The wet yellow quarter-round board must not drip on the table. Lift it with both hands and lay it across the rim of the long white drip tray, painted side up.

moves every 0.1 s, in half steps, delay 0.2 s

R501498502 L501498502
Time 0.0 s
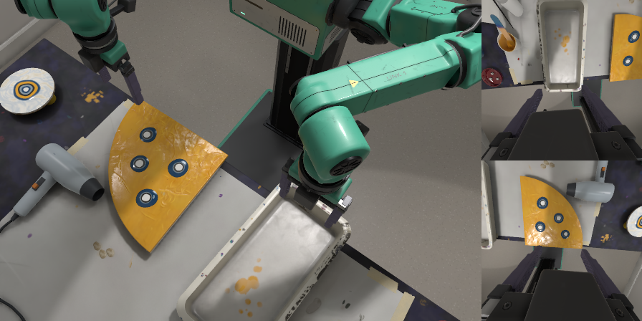C565 R436673368500600500419500559080e426624439 L525668305500600500419500559080e585613349

hold
Le491484508
R501500502500500500460 L502500504500500500460e487474514
R496506502495502498460 L496508506501500506460e499488509
R488516503488508497460 L489526509500498515478
R483526501483512496466 L483538512501496523500
R482532499481514495500 L481542510500494530500
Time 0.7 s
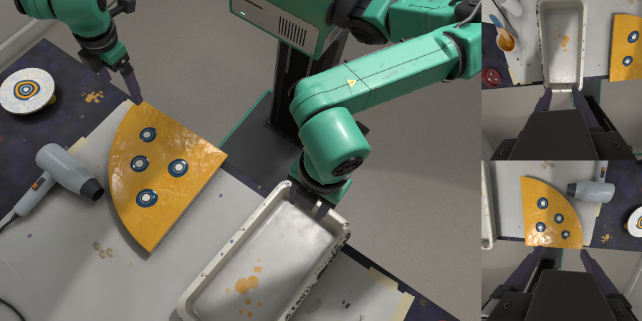C565 R436674368501600498420502560062e426625440 L525669305498600500419498559040e585610351

R482536499478514494500 L481540510502494534500
R483536501477512497500 L478534509502494536500
R483536501478512499500 L476532506500492537500
R485536500480512498500 L476528504500492537500
R486536502480512498500 L474526505502492536500
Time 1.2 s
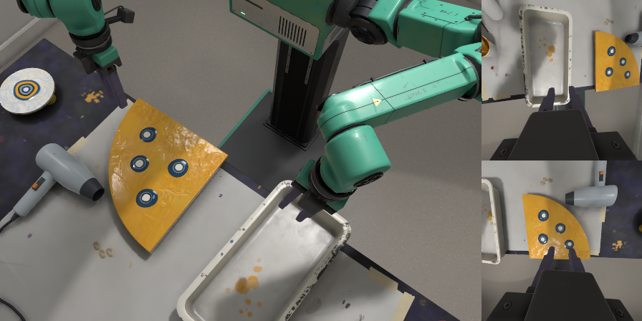C565 R431683367503598479428516567028e421632451 L519680307470595501420474555028e597622351

R486534502478512499500 L471524504502492536500
R486532502478512499500 L467522505501492537500
R488530503478514499500 L462522508500492537500
R488532503478514499500 L458524509501492537500
R486532504478512499500 L457524512500494537500
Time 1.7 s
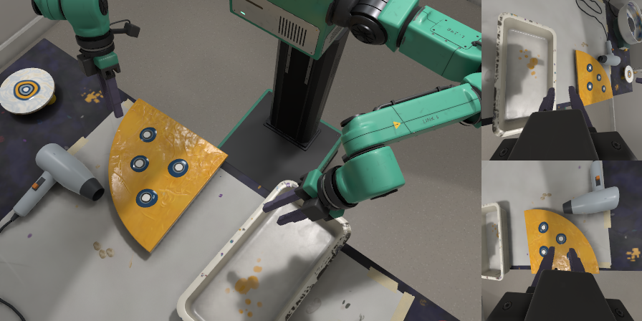C565 R426693367501592460436531571028e421639463 L511688308439579499430447548028e607642353

R485530506476514499500 L455524517502494536500
R486528508476514499500 L452526520502492536500
R485526511475514498500 L448528526500492537500e501524506
R484526513475516498500 L449528533500492537500e498528505
R482526519472516497500 L447528540501490537500
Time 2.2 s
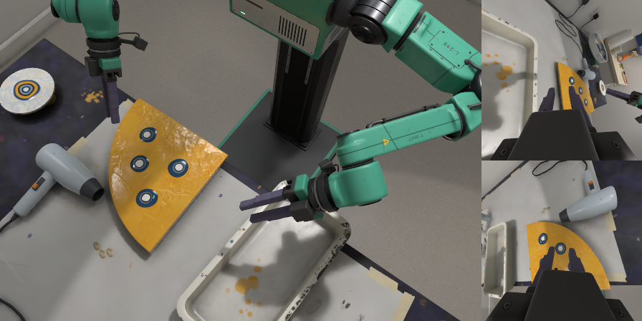C565 R423702368494580441446547570028e423646475 L498695311416554496450425542028e610658356

R481524521472516497500 L448530546502490536500
R481522526472518497500 L449526559502490536500
R481524532473518494500 L455524567502486534500
R483518531478514494500 L467518560501488528500
R489510524483508496500 L483510542502490519500
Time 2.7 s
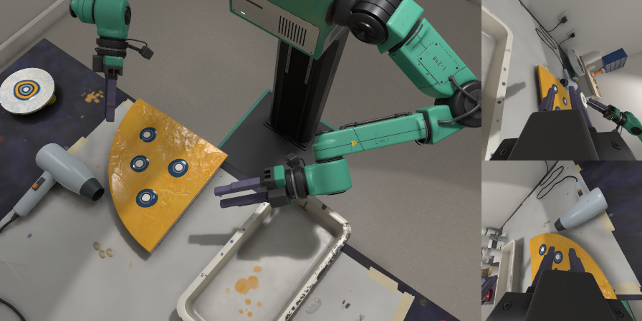C565 R417709373486563424458566563028e429650488 L483703323403523489475411537028e607675362

R494508516488506498500 L490508528503492512500
R493508514491506499500 L493506525502494510500
R492506517491506499500 L493506525502494510500
R491506519490506498500e502484504 L494504527502494510500e492516523
R490510528485508496500e497472499 L494506542502490514500e485522556
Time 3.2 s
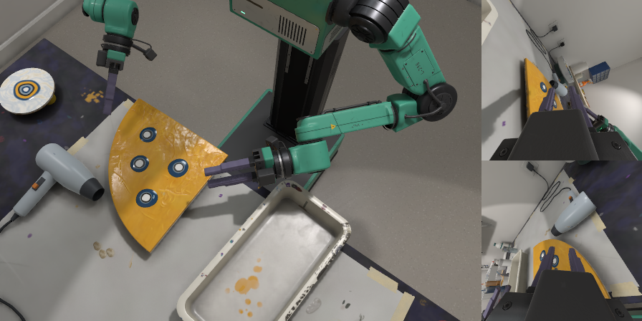C565 R414713379480552417466576555028e433651494 L477706335402506480488407534028e602693380

R489518541480510493500 L495510559504482520500
R489520555475510493500 L501510569508476523500
R488520564475510493500 L509510572509472522500
R495522565475510491500 L518514568510470519500
R501522563475508491500 L526518561511468515500
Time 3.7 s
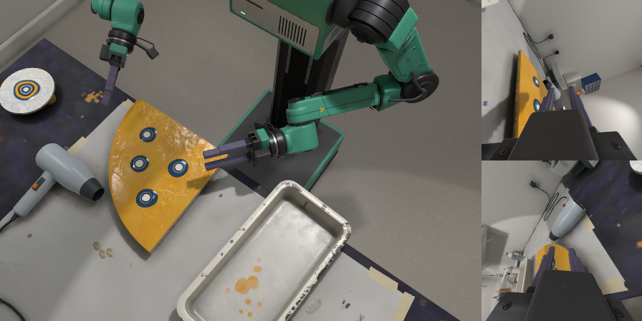C565 R411716387476541412473584546028e435646496 L476709345405493469497405530028e598699399

R511524561476504491500 L530524555514468512500
R520526557476502489500 L532530549515468509500
R529528548476500489500 L534540544516468506500
R543530538475496487500 L531552537518468501500
R554532525476494484500 L526560526519472498500
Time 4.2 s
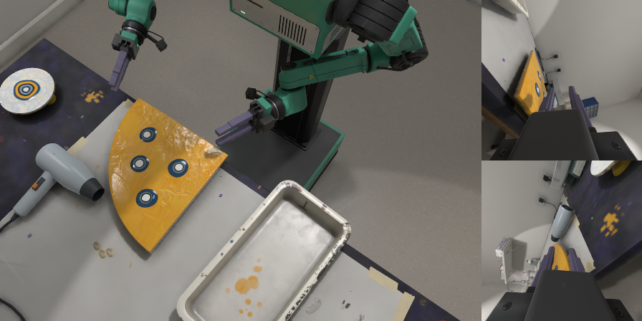C565 R412724406473519406484596524028e434648495 L483715364422486439504402518028e596695419

R559532510480494484500 L517562514517476499500
R554526499484494487500 L511554504513482499500
R545518494487496490500 L504540498510488498500e477510503
R530510494493498494500 L501526497508492499500e487510495
R514504496497498497500 L501512497
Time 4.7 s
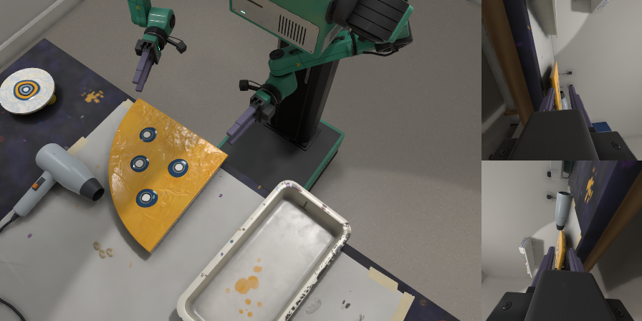C565 R425732412479503402497600504028e429661485 L489730371440497420501400503028e588695429

hold
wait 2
L502498499
hold
R502498499
hold
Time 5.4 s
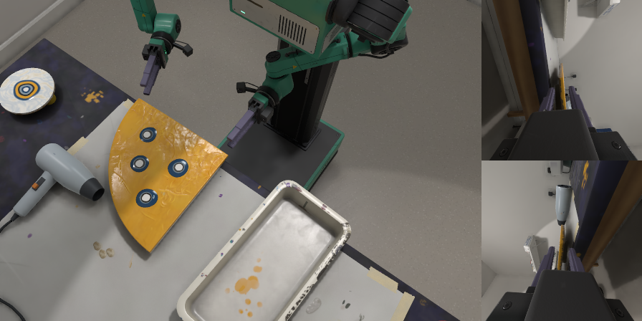C565 R429734412481500402500600500028e428664483 L489734370443500418500400500028e587696428

R502498499
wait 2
R498498486 L494498487
R495498472 L485498476
R494498461 L480498467
R494498455503500501500 L478500464
R492498456 L478500464
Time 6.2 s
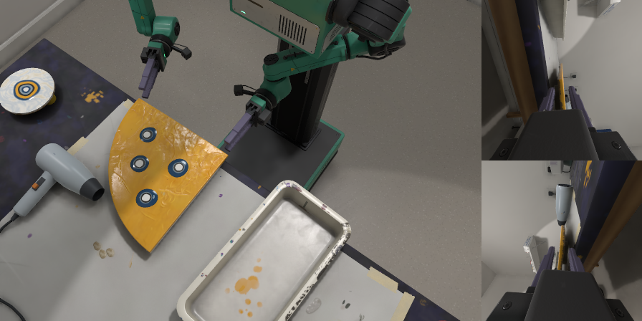C565 R428734408481500402500600500028e428665482 L486734367443500418500400500028e585697427

R493498459 L479500466
R496500465 L481500471
R497498473 L486500478
R497498484 L493498488
R501498493 L498498494
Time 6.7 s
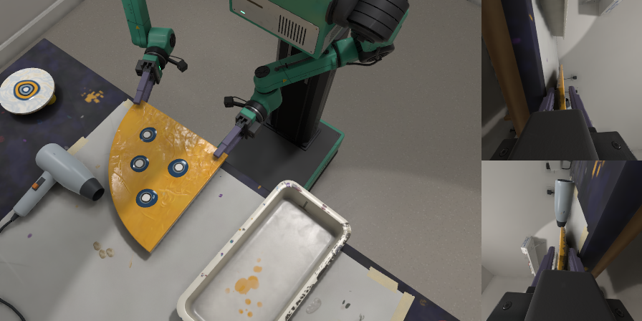C565 R426734396481500402500600501028e427666479 L480734358443500418500400500028e579700426

hold
hold
R502500499500500500472 L502500499500500500472
hold
hold
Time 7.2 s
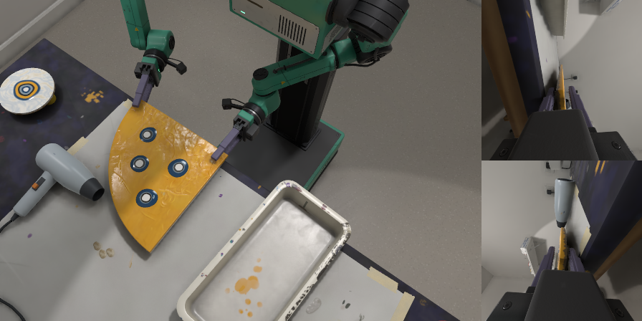C565 R426734395481501402500600501028e427666478 L479734357443500418500400500028e578701425

hold
R503496501 L503496501
R503490501 L503490501
R503480501 L502482499
R503466501 L503468501
R503456501 L504456500
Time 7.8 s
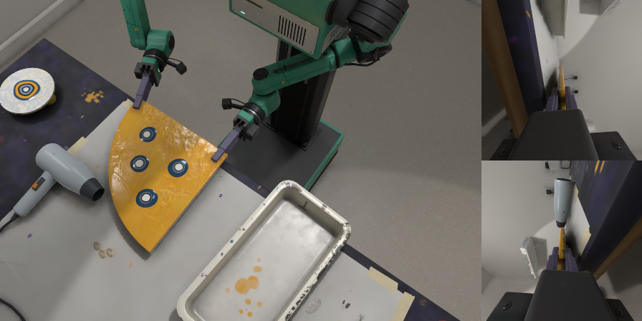C565 R426734395481501402501600501012e427666478 L479734356443501418499400499012e578701426

R503448501 L503448501
R503444501 L502444499
R502452499 L502452499
R503464501 L503462501
R501478502 L502478499
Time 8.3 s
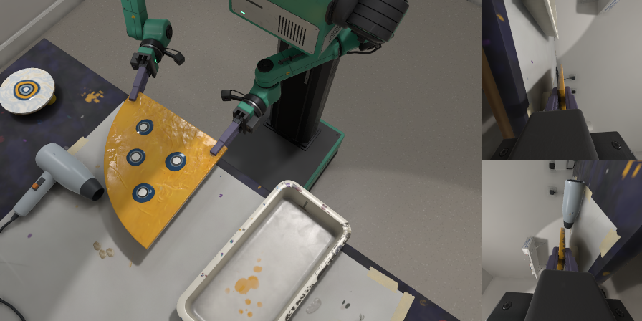C565 R426723395481502402501600502012e429657486 L479723356442502418499400498012e578696433

L502490499
R502496499
hold
hold
L504496500497500503500
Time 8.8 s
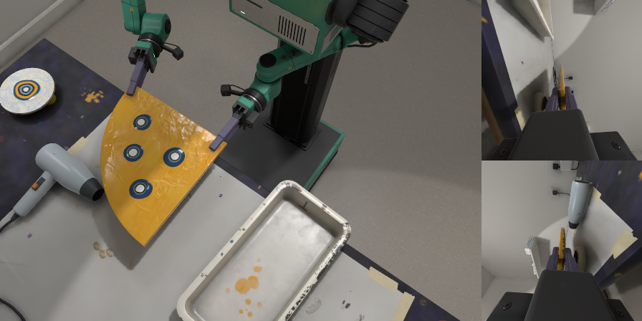C565 R426718395481502402500600502012e430655488 L479718356442502418499400499012e578694436

R503496503496500502500 L504496500495500504500
hold
R503496503 L504496498496500502500
hold
hold
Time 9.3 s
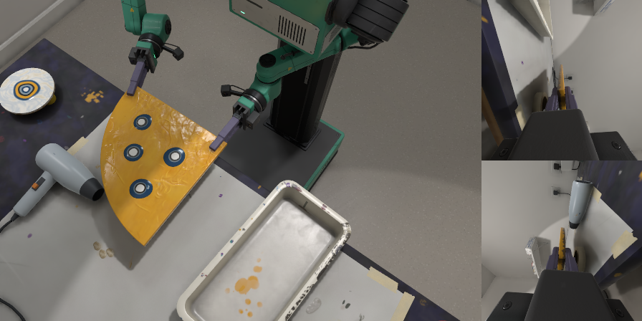C565 R426718395481501402500600501012e429655488 L479718357442501418500400499012e578695435

hold
R517492493498500501500 L517492488496500502500
R533490481498502501500 L531488476496502502500
R551488472498502501500 L548488464496502502500
R563488464498502501500 L558488453496502502500
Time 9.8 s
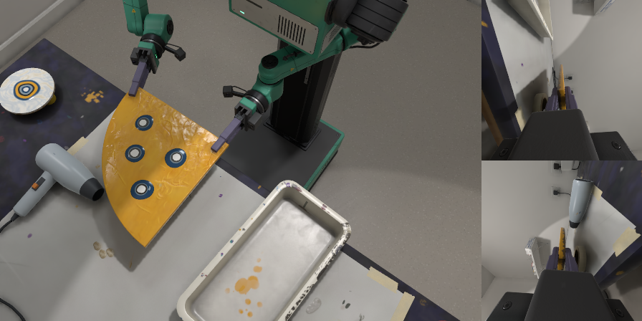C565 R428718394480501402500600501012e429655488 L481718355442501419500400499012e579694435

R576488454498502501500 L570490444496502502500
R586490448496502502500 L579490436496502502500
R593492447496504502500 L583492430496502502500
R593494447 L583494430496500502500
R593494447498502501500e511572430 L584494432496500502500
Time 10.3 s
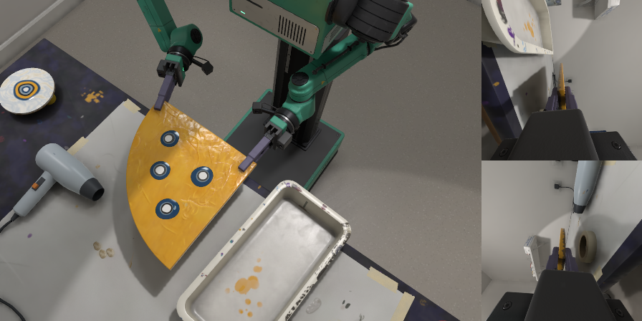C565 R447716381475501403500600501012e427665480 L499716341437501423500400499012e589691433

R595494446498502501500 L584494432496500502500
R595494447496502502500 L583496430494500502500
R595496446496502502500 L583496430494500502500
R595496446497502499500 L584496432496502500500
R594494449497500499500e565554429 L583494434496502500500
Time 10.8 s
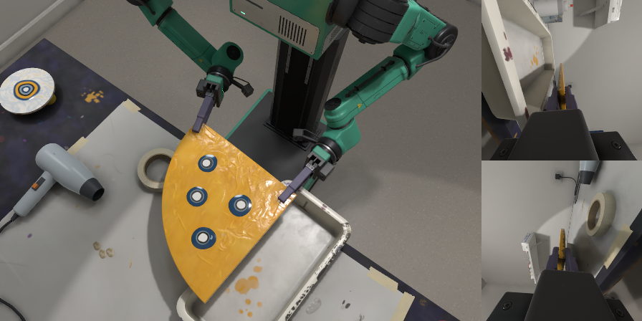C565 R471716365469501405499600501012e433686460 L521716322433501426500400499012e608686417

R590494451496500502500e569542432 L580496438494500502500
R586496452496500502500 L576496439494500502500e519466448
R580498457497500499500 L570498444496500500500e507484471
R573498462498500501500 L564500451496500502500e500498480
R563504469498498501500 L556504459496498502500e496508485
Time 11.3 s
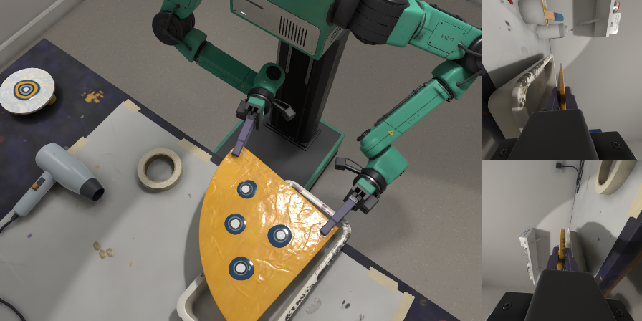C565 R495716350464501407500600501012e452701441 L542716304429501430500400499012e620672395

R554512473497498499500 L548510464496498502500e492516486
R539520483498498501500 L533520475496498502500e491518484
R524528494 L520530487e490520482
R511528500 L509528496e489520489
R504522505 L504522498e491518493
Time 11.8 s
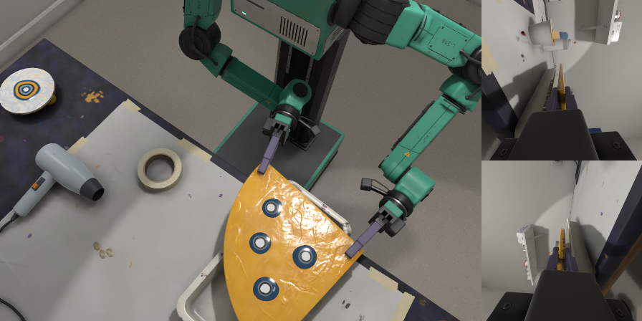C565 R508720342461501408500600501012e469705432 L554721294427500432500400499012e620671388

R505514507 L503512501e492514497
R505506507 L503506501
R504502505 L503502501
hold
hold
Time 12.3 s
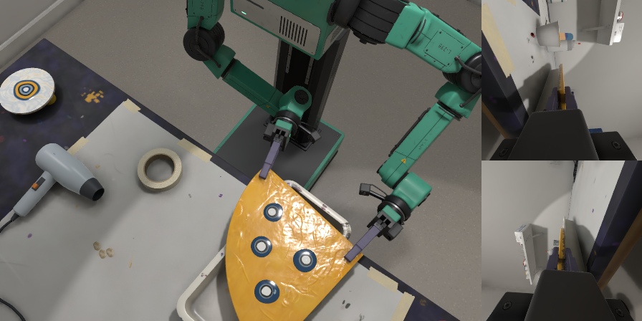C565 R509725341461500408500600500012e472705432 L554725294427500431500400500012e618674385

R502500506502498499534 L503502501500498500534
hold
R502500504
hold
R502496504500498500500 L502498504
R506492513 L511492506
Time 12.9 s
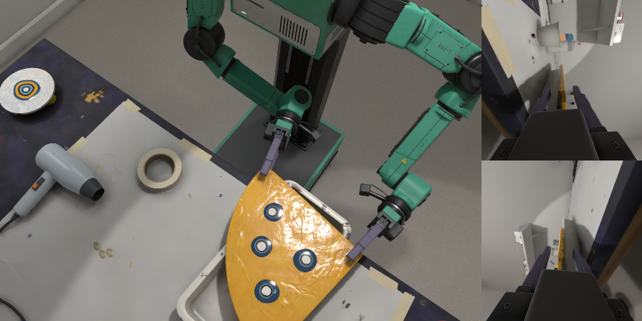C565 R509726342462501408500600501046e472705432 L555726294428500431500400500046e618675385

R508488525 L523488508498500501500
R513488536 L535486511497500503500
R516488543 L542486512495500504500
R518488547 L545486513493500505500e504496514
R518484547 L547480513492500508500e501504522
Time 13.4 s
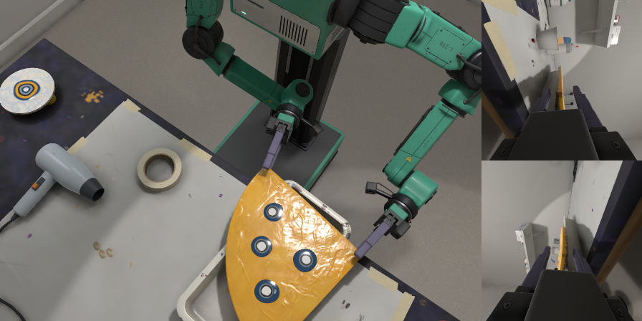C565 R511724346463501407500600501046e471706434 L559724295428499431501400501046e619672386

R516464543 L542462512493500509500e503504532
R514446538 L537444510491500508500e503500538
R508448529 L528444510492500508500e501500537
R506458519 L518456506494500507500e498502527
R501476508 L508474503e498504516
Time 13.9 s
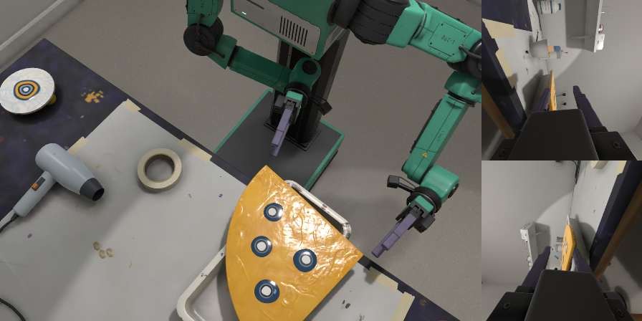C565 R516716358463501407500600501046e471708438 L572716297428490431508401507046e620672393

R499492503 Le499502507
L498498501
hold
hold
hold
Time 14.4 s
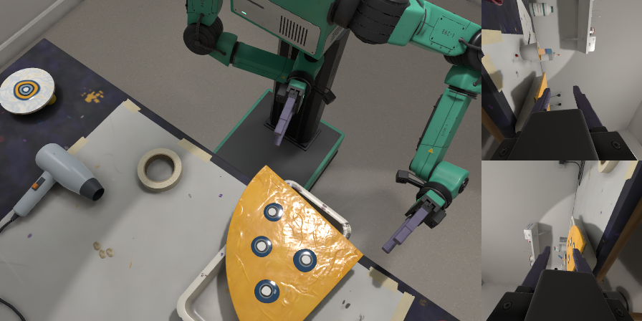C565 R517710360463501407500600501046e471707439 L574710298429486431510401509046e620672397

R498500501
R496500502 L497496503
hold
hold
hold
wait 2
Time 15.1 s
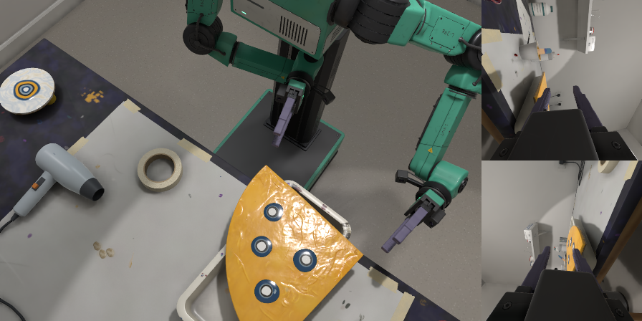C565 R517711360463501407500600501046e471707439 L574709298429486431511401510046e620672397

hold
hold
hold
hold
hold
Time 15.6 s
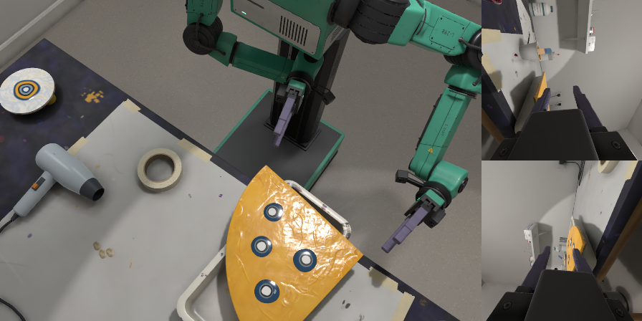C565 R517711360463501407500600501046e471707439 L574710298429486431511401510046e620672397

done
